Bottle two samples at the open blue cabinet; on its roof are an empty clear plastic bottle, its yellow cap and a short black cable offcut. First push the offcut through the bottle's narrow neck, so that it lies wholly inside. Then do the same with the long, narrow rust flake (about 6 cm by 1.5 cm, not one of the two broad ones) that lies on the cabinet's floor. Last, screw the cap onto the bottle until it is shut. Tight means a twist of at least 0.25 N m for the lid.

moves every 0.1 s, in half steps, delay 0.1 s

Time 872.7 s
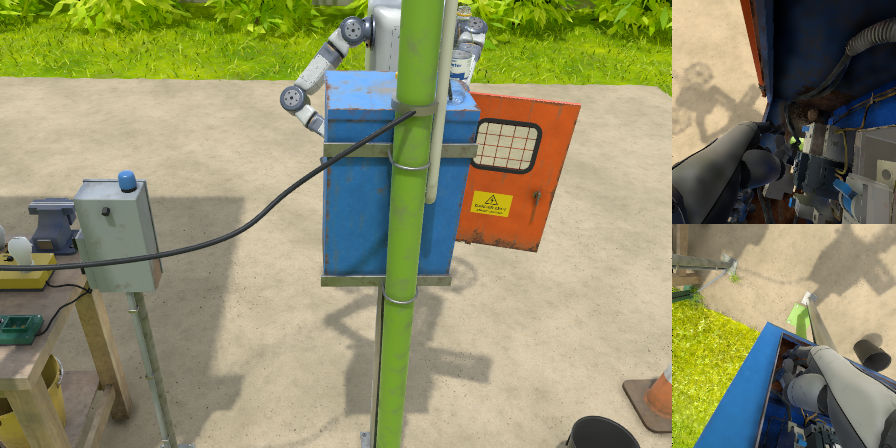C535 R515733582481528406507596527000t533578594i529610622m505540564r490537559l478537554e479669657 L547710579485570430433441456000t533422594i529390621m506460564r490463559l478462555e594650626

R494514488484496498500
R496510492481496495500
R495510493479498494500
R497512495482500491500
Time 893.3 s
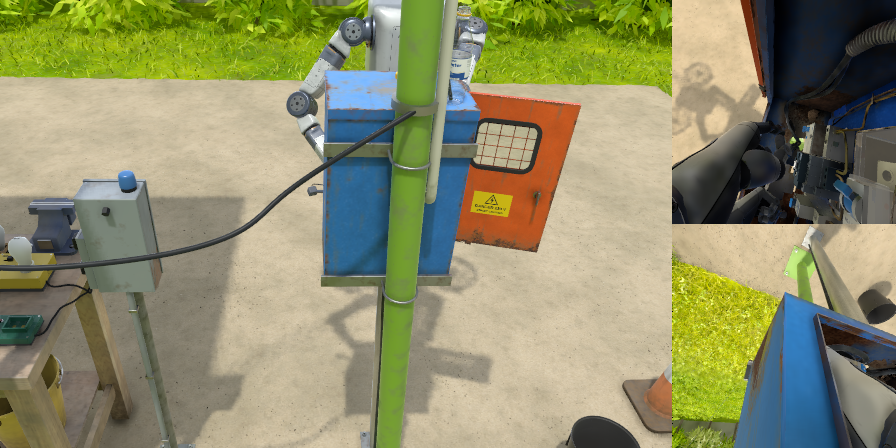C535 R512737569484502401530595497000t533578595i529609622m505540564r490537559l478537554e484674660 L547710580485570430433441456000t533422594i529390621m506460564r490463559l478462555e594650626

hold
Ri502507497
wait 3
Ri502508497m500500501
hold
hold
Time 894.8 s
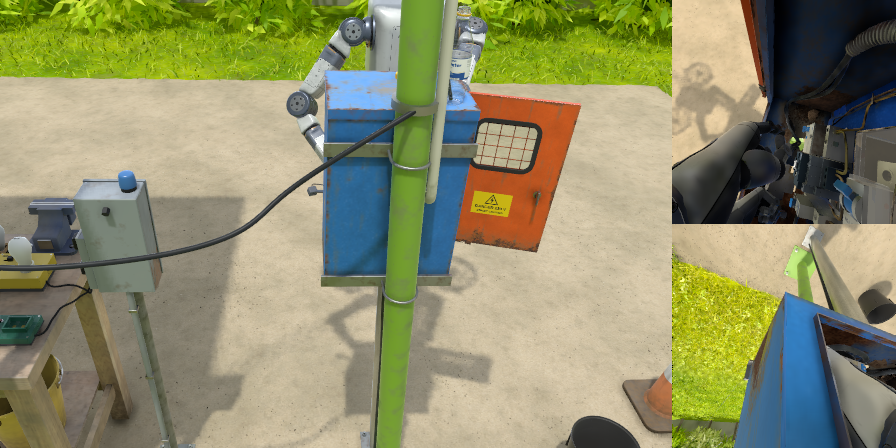C535 R512737569484501401530595497000t533578594i529609621m505540564r490537559l478537554e484674660 L547710580485570430433441456000t533422594i529390621m506460564r490463559l478462555e594650626

Rt499500501m500501500
hold
hold
Rt500501500
Ri502509496
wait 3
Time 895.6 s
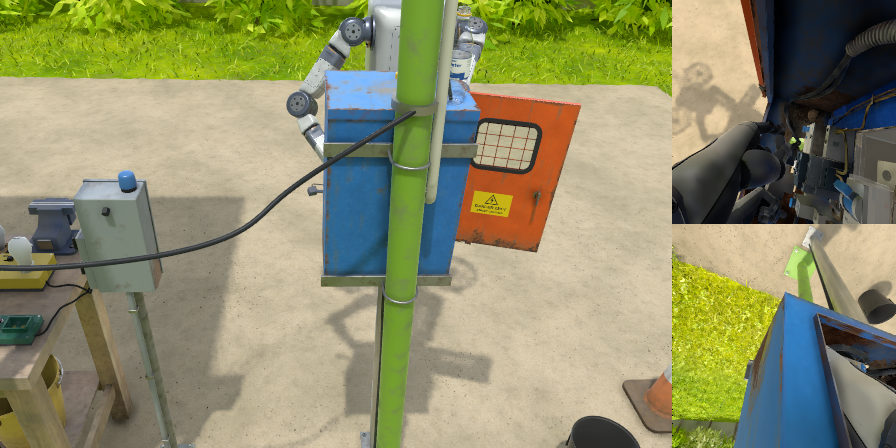C535 R512737569484501401530595497000t533578595i528610621m506541564r490537559l478537554e484674660 L547710580485570430433441456000t533422594i529390621m506460564r490463559l478462555e594650626

Rm500500501
hold
Rt500500499i503509497
hold
Rm499500501
Ri503510495
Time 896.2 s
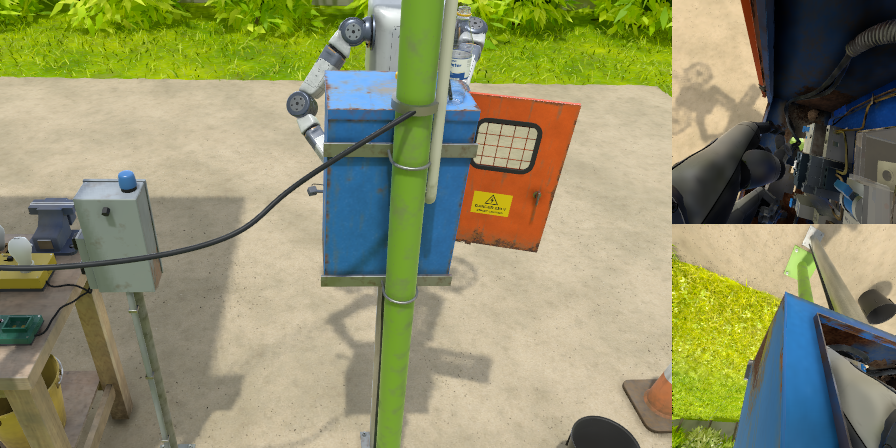C535 R512737569484501401530595497000t533578594i529610622m505540564r490537559l478537554e484674660 L547710580485570430433441456000t533422594i529390621m506460564r490463559l478462555e594650626

Ri502509495
hold
R498508503i502510495
R497508508i502510495m501500500
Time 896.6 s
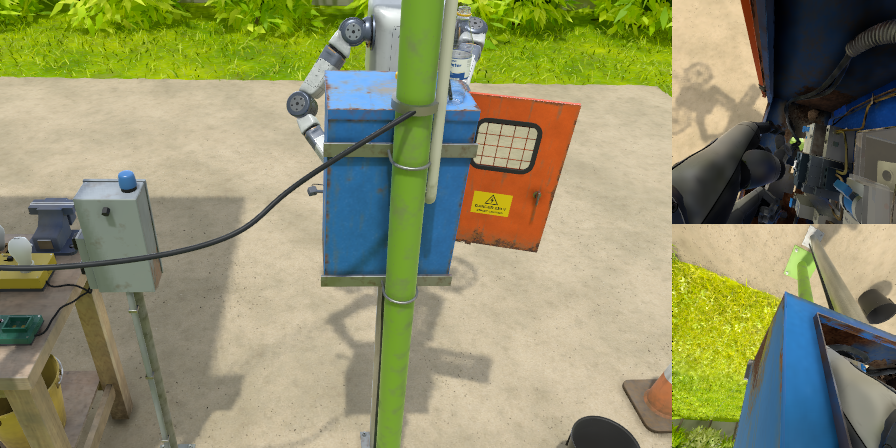C535 R512737569484501401530595496000t533578594i529610622m505540565r490537559l478537554e484674660 L547710580485570430433441456000t533422594i529390621m506460564r490463559l478462555e594650626

R498508509503502502500
R500508510506504505500i502510494
R501506511508504506500i503509495
R501506511508502506500i503509495
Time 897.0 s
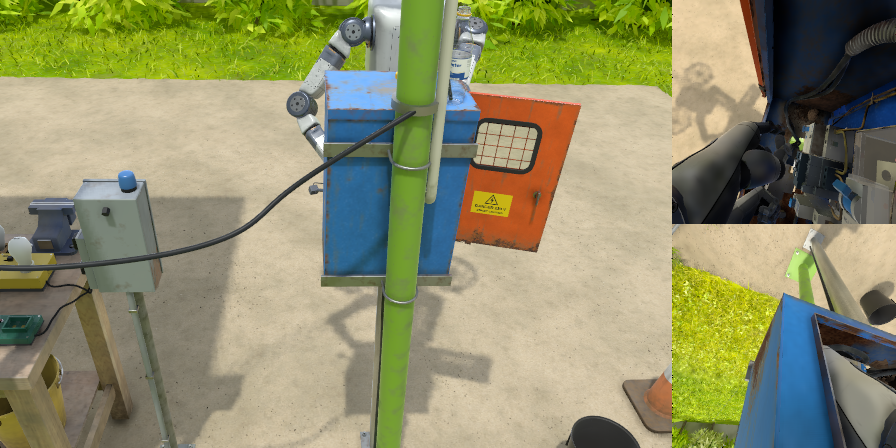C535 R512737570482503402528596498000t533578594i529610621m506540564r490537559l478537554e484674659 L547710579485570430433441456000t533422594i529390621m506460564r490463559l478462555e594650626

R501508508505502504500
Ri502508496m500500499
Ri502507497
Ri502509496
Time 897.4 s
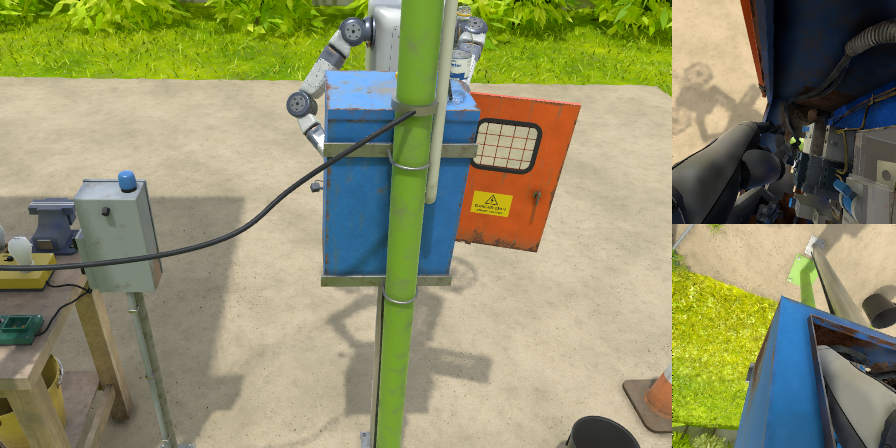C535 R512737570481504402526596499000t533578594i529610621m506540564r490537559l478537554e484673659 L547710580485570430433441456000t533422594i529390621m506460564r490463559l478462555e594650626

hold
Ri502509497
Rt500500501
Ri502508497
Ri502508496
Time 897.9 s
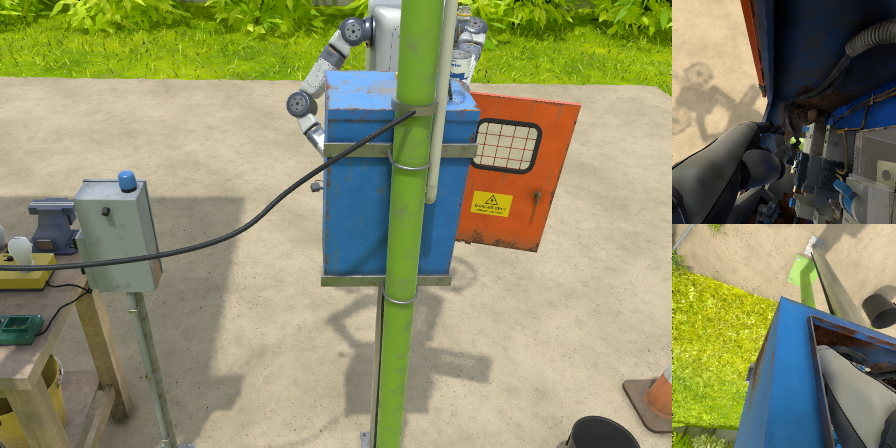C535 R512737570481504402526596499000t533578595i529610622m506540564r490537559l478537554e484673659 L547710580485570430433441456000t533422594i529390621m506460564r490463559l478462555e594650626

Ri502509496m499500500
Ri502509496
Rt499500499
R499506504i502509495
Ri502510495
Ri502509495
hold
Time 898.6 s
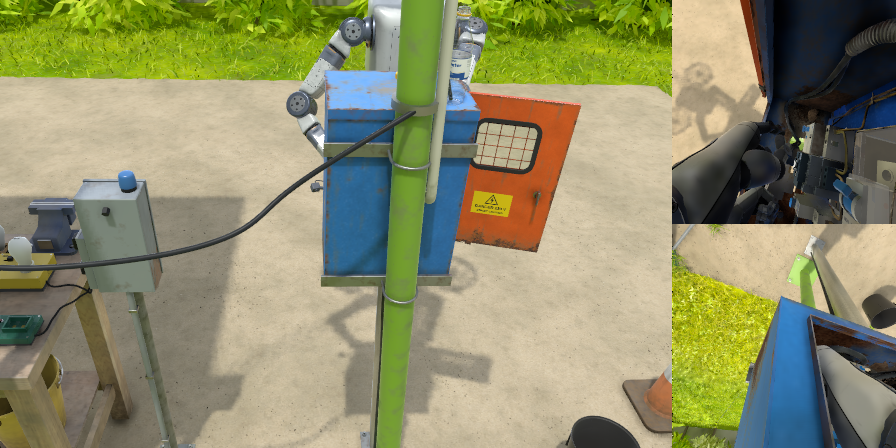C535 R512737570481504402526596499000t532578594i529610621m505540564r490537559l478537554e484673659 L547710579485570430433441456000t533422594i529390621m506460564r490463559l478462555e594650626

Rm500499500
Ri502508496m501499500
Rt501500500
Ri502507497
hold
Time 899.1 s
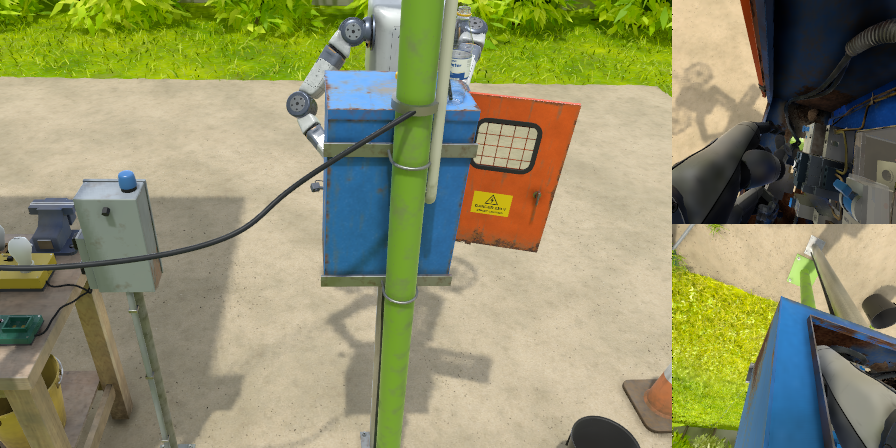C535 R512737571481504402526596499000t533578594i529610621m506539564r490537559l478537554e484673659 L547710580485570430433441456000t533422594i529390621m506460564r490463559l478462555e594650626

Rm500501500
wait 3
Ri501507498
Rm499500501
Ri501508497
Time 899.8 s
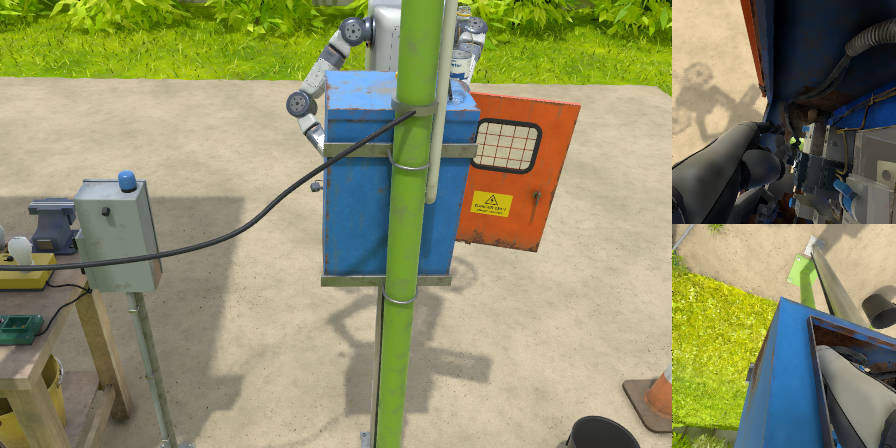C535 R512737571481504402526596499000t533578594i529610622m506540564r490537559l478537554e484673659 L547710580485570430433441456000t533422594i529390621m506460564r490463559l478462555e594650626

hold
Ri501509496
Ri501508496
hold
Rm500500499
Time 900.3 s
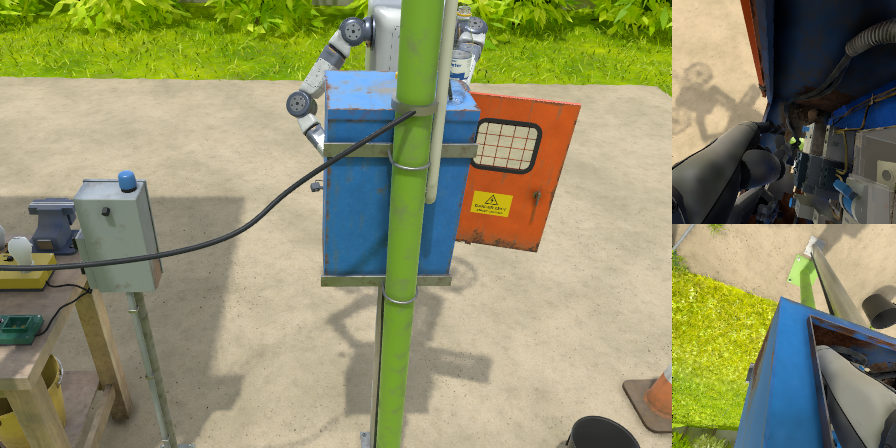C535 R512737571481504402526596499000t533578594i529610621m505540565r490537559l478537554e484673659 L547710580485570430433441456000t533422594i529390621m506460564r490463559l478462555e594650626

hold
hold
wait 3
Rm501500500
hold
